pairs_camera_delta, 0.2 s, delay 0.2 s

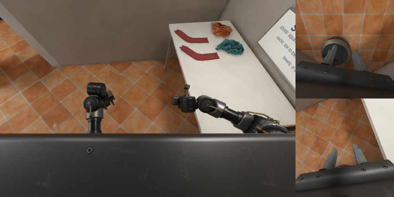R 199 1 768, 0 -13 99, 100 0 0, 44. L -261 48 770, 1 46 89, 80 -54 27, 44. Base. Head 0 63. Camera 820, 0 -45 -89

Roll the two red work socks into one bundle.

R: position x=+1 y=+0 z=+0 | L: position x=+1 y=-1 z=+1 | base forward=+8 left=+0 turn_left=+0.2 | head pan=-0.1 tilt=+0.0
